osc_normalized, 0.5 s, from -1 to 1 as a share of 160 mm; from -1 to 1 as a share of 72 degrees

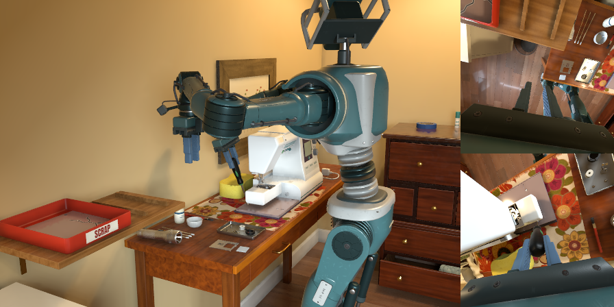R 510 -191 951, -27 -17 -95, 13 97 -21, 25. L 358 328 1095, 1 -1 -100, 1 -100 1, 24. Base. Camera -365 1397 1382, 48 -85 -21, -87 -49 -2

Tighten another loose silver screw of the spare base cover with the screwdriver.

[0.006, 0.014, -0.003, -0.200, -0.127, -0.693, 1.00, 0.000, 0.000, 0.000, 0.000, 0.000, 0.000, 0.55, 0.000, 0.000, 0.000]
